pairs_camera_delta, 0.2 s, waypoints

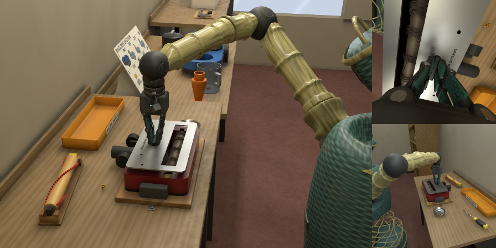R -97 38 1435, -2 90 44, -99 -7 12, 12. Camera 744, 2 -90 -44

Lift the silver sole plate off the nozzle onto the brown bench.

position x=-2 y=-11 z=-25 rotation rx=+0.1 ry=-0.1 rz=+0.0 grip=-11
